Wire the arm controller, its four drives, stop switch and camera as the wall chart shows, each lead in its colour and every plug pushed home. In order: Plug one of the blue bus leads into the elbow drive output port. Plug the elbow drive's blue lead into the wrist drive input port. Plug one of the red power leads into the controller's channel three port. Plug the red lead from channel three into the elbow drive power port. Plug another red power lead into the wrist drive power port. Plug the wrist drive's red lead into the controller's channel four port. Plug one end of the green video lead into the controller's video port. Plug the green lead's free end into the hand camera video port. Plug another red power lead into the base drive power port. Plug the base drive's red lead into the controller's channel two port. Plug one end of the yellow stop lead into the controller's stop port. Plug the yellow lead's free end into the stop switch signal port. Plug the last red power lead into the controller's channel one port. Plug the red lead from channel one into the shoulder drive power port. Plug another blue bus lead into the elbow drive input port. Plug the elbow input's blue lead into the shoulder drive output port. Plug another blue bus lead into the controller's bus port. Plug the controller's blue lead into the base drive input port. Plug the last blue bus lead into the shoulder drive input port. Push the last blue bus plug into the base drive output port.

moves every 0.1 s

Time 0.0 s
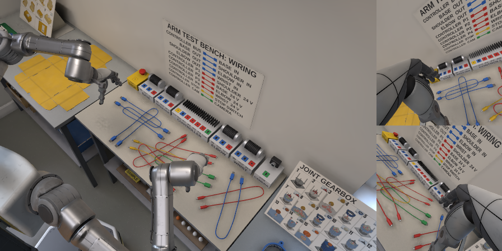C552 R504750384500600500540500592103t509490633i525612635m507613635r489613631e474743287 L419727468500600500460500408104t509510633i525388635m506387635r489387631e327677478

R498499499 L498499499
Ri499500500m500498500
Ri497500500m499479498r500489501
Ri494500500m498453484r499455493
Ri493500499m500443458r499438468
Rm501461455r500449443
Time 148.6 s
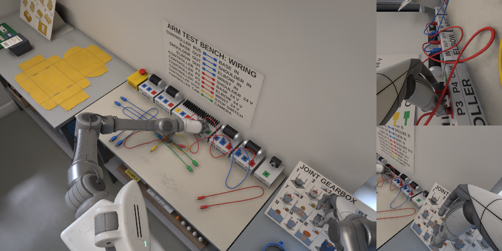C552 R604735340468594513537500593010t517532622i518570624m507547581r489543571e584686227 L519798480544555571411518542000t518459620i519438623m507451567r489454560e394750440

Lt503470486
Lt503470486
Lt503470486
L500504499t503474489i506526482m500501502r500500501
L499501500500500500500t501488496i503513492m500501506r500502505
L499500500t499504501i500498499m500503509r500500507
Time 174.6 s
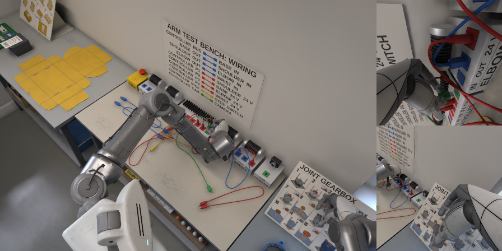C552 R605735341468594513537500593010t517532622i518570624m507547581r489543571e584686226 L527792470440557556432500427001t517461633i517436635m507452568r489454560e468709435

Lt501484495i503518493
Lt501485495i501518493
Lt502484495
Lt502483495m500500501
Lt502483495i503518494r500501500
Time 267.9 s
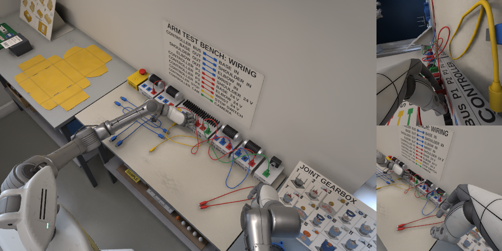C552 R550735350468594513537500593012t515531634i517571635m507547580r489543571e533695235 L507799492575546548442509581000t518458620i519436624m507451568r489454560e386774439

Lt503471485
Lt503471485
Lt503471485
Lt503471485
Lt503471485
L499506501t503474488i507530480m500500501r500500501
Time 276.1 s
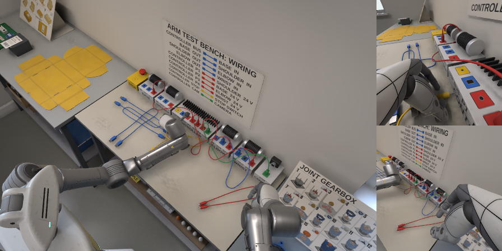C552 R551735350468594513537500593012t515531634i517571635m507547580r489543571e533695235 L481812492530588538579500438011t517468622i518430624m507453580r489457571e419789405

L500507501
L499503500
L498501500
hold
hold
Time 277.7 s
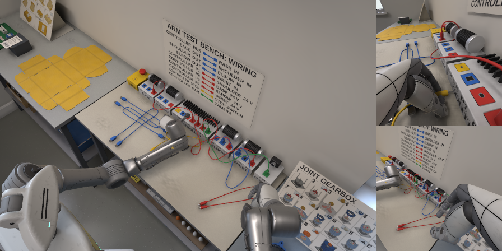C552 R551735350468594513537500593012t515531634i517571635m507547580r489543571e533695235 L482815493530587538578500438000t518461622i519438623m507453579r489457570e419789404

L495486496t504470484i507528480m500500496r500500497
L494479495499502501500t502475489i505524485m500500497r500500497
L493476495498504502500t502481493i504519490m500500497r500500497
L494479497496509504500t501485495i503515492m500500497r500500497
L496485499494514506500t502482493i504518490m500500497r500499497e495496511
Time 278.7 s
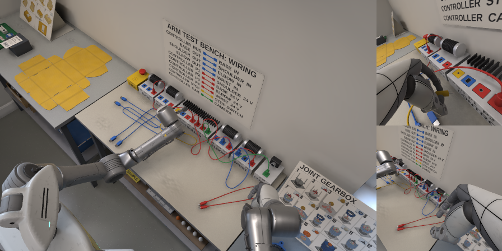C552 R551735350468594513537500593012t515531634i517571635m507547580r489543571e533695235 L478800489522597513550500413000t518461622i522438624m507452568r489455561e415787411

L498490500495515509500t502486495
L498490500496516509500
L498491500496516510500
L499491500497516510500
L500491501498516509500
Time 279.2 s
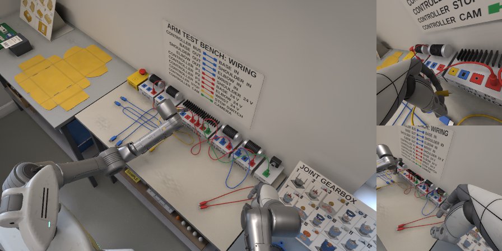C552 R551735350468594513537500593012t515531634i517571635m507547580r489543571e533695235 L477795489505600502521501402000t518461622i522438624m507452567r489453560e415782417

L499491501498516509500
L499492500499516510500
L499492500500515510500
L499491500500515510500
L500492500501516510500e496492511
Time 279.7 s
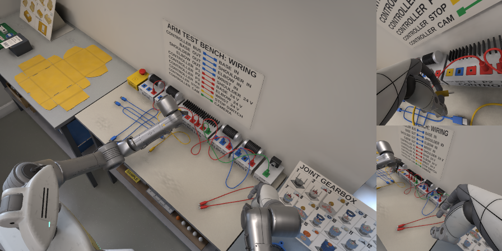C552 R551735350468594513537500593012t515531634i517571635m507547580r489543571e533694235 L477791489486599502491500400000t518461622i522438624m507452567r489453560e414778421

L500492501501516510500
L499493501502516509500t503484493i500516491
L499493501503516509500
L500493501503515509500t504485494i501515492
L501493503504515509500i503514493
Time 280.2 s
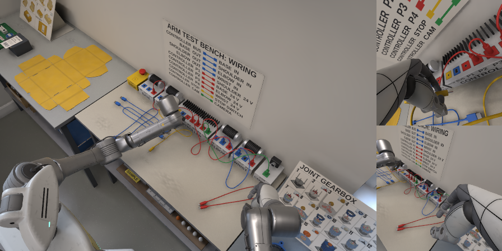C552 R551735350468594513537500593012t515531634i517571635m507547580r489543571e533695235 L477787490469594513461500408000t518461621i519438623m507452567r489453560e411776426

L501494503504516509500
L501496503504516509500t504484494i503516491
L501496504506516508500t504486495
L501497504506516507500t504484494i498517490
L500498505506515507500t505481491i494519488
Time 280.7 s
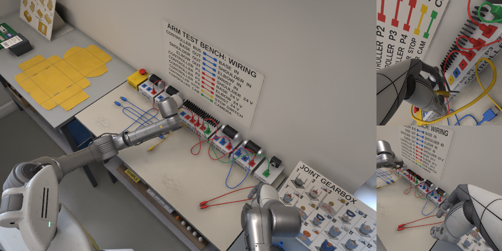C552 R551735350468594513537500593012t515531634i517571635m507547580r489543571e533695235 L478785493461586534435500424000t518460622i526439623m507452567r489453560e406775430

L501499505507515507500t502481492i497518490
L501500505508516506500t501484493i502516491
L501500505508516506500t501483493i503517491
L501500505508516506500t502480492i502520488
L501501505508516505500t503477489i498522486
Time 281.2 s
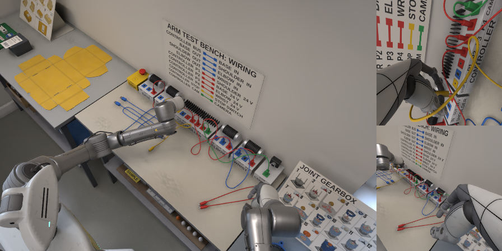C552 R551735350468594513537500593012t515531634i517571635m507547580r489543571e533695235 L480784497464573557415500447000t518460622i525439624m507452567r489453560e398776433

L500502506509516504500t503474487i500525483
L501503506509516503500t504471484i505528480
L501504506509516503500t504468483i507530478
L501504506510516503500t504468483e478499507
L501505506510516502500t504468483e477499507
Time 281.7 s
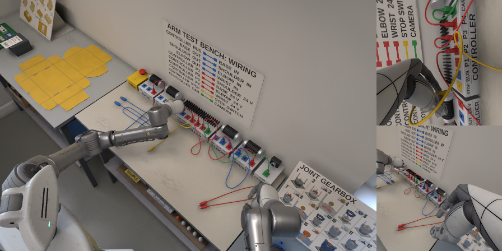C552 R551735350468594513537500593012t515531634i517571635m507547580r489543571e533695235 L482786501479559578403500475000t518460621i519438623m507452567r489453560e387777436

L501507507510516501500t504468483
L503509510508513500500t504469483
L506511511506510500500t504469483
L507512510t504469483
L505511509t504469483
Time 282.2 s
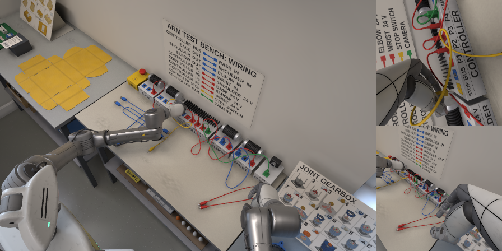C552 R551735350468594513537500593012t515531634i517571635m507547580r489543571e533695235 L486791507495547588400500495000t518460621i519438623m507452567r489453560e381777438

L503506504t504470485i507529480
Lt503473487i506526483
Lt502478491i504522487m500499499r499499498
Lt501483494i503517491m500499498
Lt502485494i503515492m500500499r500500499
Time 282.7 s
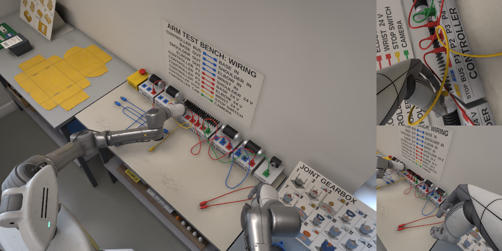C552 R551735350468594513537500593012t515531634i517571635m507547580r489543571e533695235 L487792508496548588400500495000t518460622i521438624m507451566r489453559e382778437

Lt502485494m500500501r500500501
Lt502484494
Lt501485494m500500501r500500501
Lt502484494i496515492
L499499501499500498500t502484494
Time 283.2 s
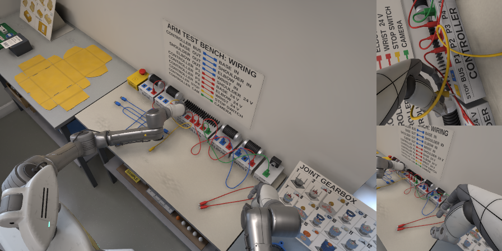C552 R551735350468594513537500593012t515531634i517571635m507547580r489543571e533695235 L487792508496548588400500495000t518460622i526439624m507451567r489453560e382778437

L498499502496500496500t502484493
L498499502494500495500t501484493i496516491
L498499502494500494500t502484493
L498499501494500494500t502484493
L498499501494500494500t502484493i494514492
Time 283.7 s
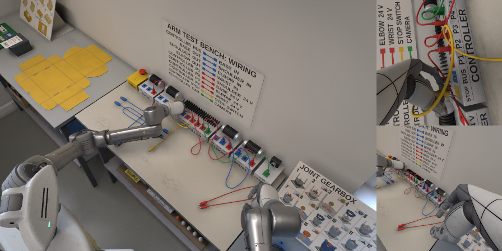C552 R551735350468594513537500593012t515531634i517571635m507547580r489543571e533695235 L487793509501556583401509495000t518460622i529440624m507451567r489453560e381778437

L498499502494500494500t502484493
L498499502494501494500t502484493
L498499502494501493500t502484493i492512493
L498499502494500493500t501484493
L498501501496500496500t502484493i493514492
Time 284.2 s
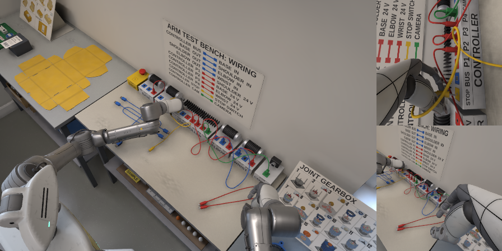C552 R551735350468594513537500593012t515531634i517571635m507547580r489543571e533695235 L487793510508565575402520493000t518460622i526439624m507451567r489453560e379778437

L498503500t502484493i496516491
L499503500t502484493
L499503499t502484493
L499503499t502484493
L499504500t502484493
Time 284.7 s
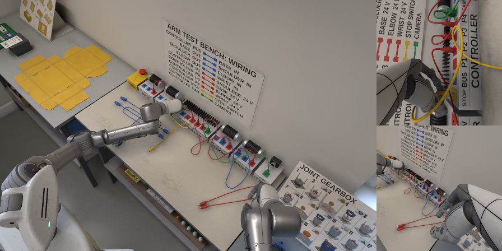C552 R551735350468594513537500593012t515531634i517571635m507547580r489543571e533695235 L487795509509566575403521493000t518460622i523438625m507451567r489453560e378779437

L498504500t502482492i500518489
Lt502479491i500521487
Lt503475488i503524484
Lt503472487i506526482
Lt504469483i507530478
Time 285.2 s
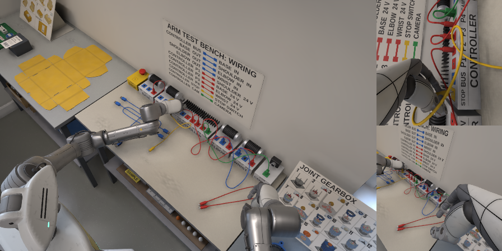C552 R551735350468594513537500593012t515531634i517571635m507547580r489543571e533695235 L486796509509566575403521493000t518460622i519439624m507451567r489453560e378780436

Lt504467482i507531477
L499504500t504467482
L500507500t504467483
L500510500t504467483
L500512500t504467483
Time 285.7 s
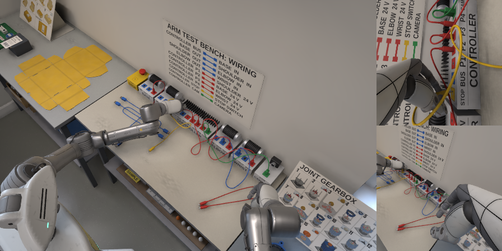C552 R550735350468594513537500593012t515531634i517571635m507547580r489543571e533695235 L486796510509565575403521493000t518460621i519439624m507451567r489453560e379780436

L500514500499500500500t504467483
L500515500t504467483
L500516500t504467483
L500516500t504467483
Lt504467483
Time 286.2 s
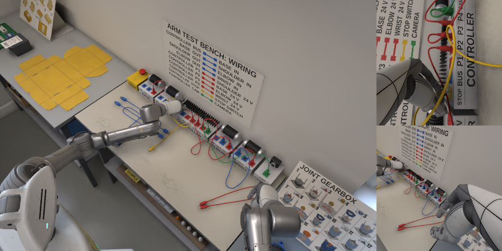C552 R550735350468594513537500593012t515531634i517571635m507547580r489543571e533695236 L486798510510566575403522493000t518460622i519439623m507451567r489453560e379780436

Lt504467482
Lt504467482
Lt504467482
Lt504467482
L500511499t504467482
